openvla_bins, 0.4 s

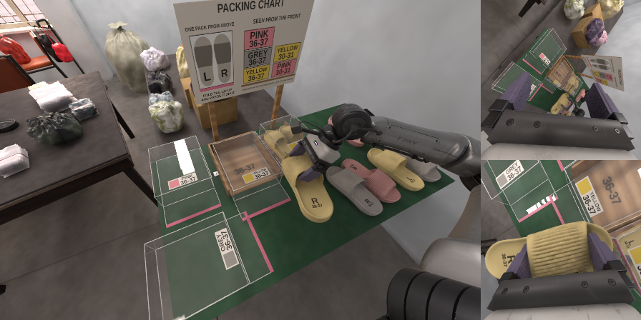R 185 16 516, -48 64 59, -10 -72 69, 85. L -339 -79 69, -6 -4 100, 45 -90 -1, 94. Base. Head -36 52. Camera 659, 0 -62 -79

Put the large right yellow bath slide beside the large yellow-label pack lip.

118 197 164 140 88 104 203 128 128 128 128 128 128 255 128 128 128 128 128
